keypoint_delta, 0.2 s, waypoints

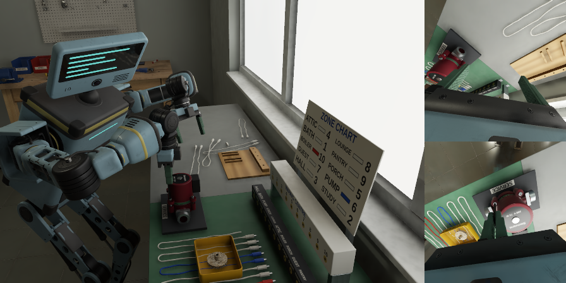R -163 573 1009, 0 100 0, 0 0 100, 4. L -103 538 1296, 24 94 -25, 71 0 70, 110. Base. Camera 737, -1 40 92, 100 4 0

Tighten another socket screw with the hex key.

R500501498489500507509500493 L500500500 B500500500
